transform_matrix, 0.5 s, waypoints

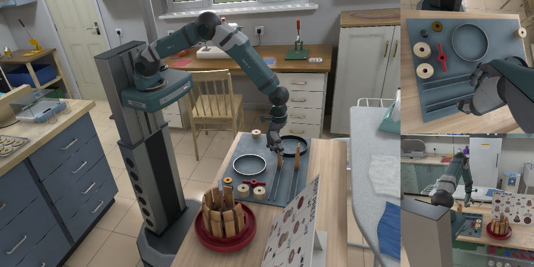R 628 74 961, 49 -35 -80, -65 46 -60, 17, tips 15 36 124, 23 68 92, 5 69 99. Base. Camera 1039 -834 1699, -57 63 -53, 79 59 -14
matrix: -0.582 -0.648 0.492 0.628 -0.813 0.465 -0.350 0.074 -0.002 -0.603 -0.797 0.961; gripper: 0.017; thumb: 0.015 0.036 0.124; index: 0.023 0.068 0.092; middle: 0.005 0.069 0.099
base: 0.000 0.000 0.000

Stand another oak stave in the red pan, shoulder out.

matrix: 0.168 -0.785 0.596 0.595 -0.986 -0.133 0.102 0.191 -0.001 -0.605 -0.797 0.945; middle: 0.005 0.068 0.099
